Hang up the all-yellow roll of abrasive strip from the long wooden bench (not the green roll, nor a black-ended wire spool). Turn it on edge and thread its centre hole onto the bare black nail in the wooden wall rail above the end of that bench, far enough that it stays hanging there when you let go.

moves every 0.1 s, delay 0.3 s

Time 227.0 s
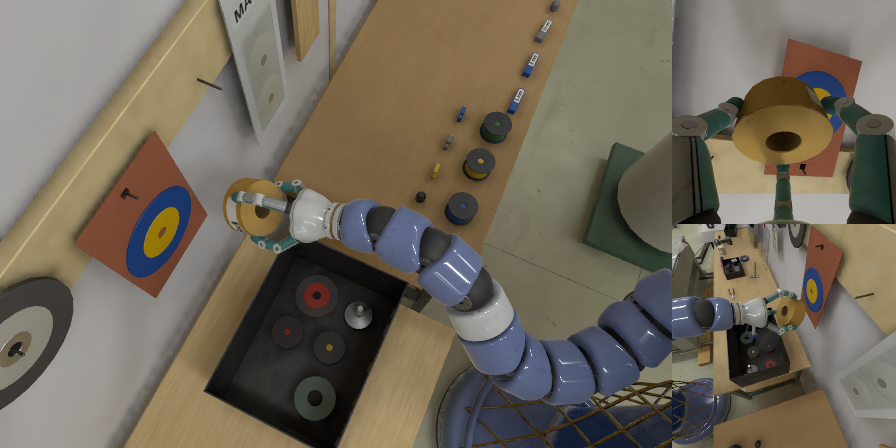C569 R463699341410532530460470413093t500443647i548525647m453525647e567708276

R503456550511501523500m540473485
R502459547510500522500
R502466540508500518500
R503472532506500515500
R503482520504500510500e501509528
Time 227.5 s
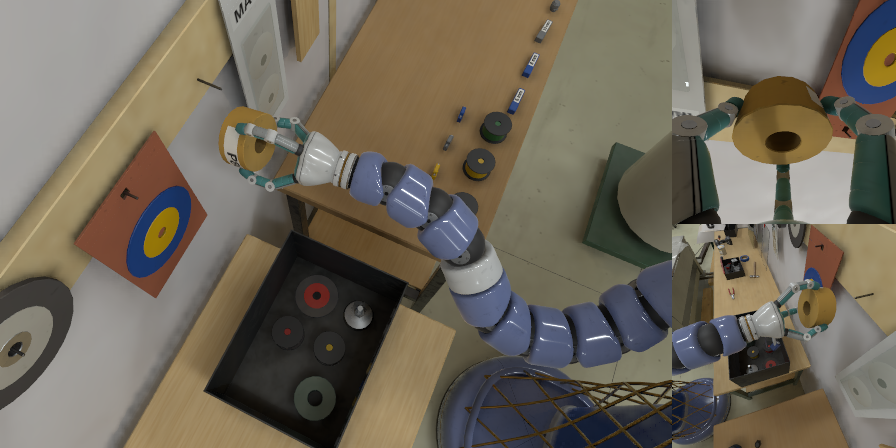C569 R462679362405497532470472409093t500443647i548525647m454525647e567718296

R502490510
hold
hold
hold
hold
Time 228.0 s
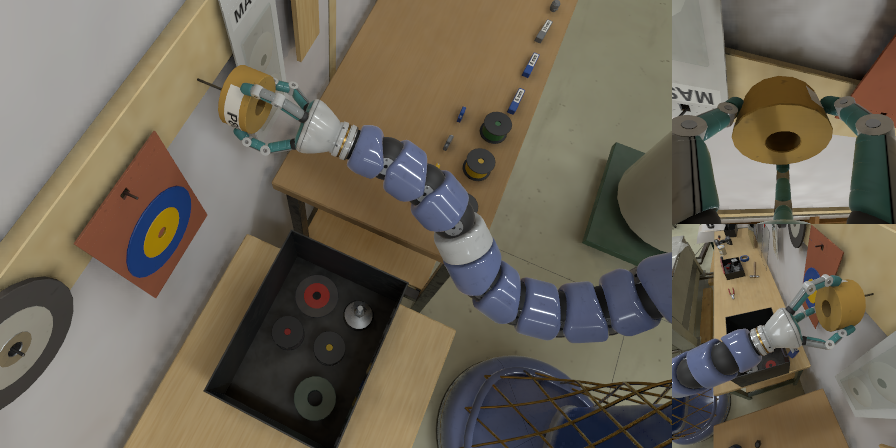C569 R463671372407480532474474407093t500443647i548525647m454525647e567724312

hold
hold
Rm540472485
R500497496
hold
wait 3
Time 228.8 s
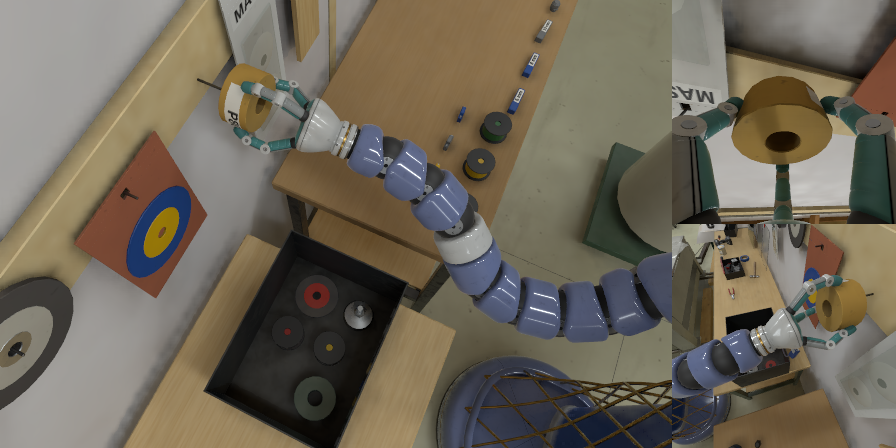C569 R463670373407479532474474407093t500443647i548524647m453524647e567724312

R495496499501500501500
R489495501
R483495503
R480497506
R479500507
R478502507500500500500
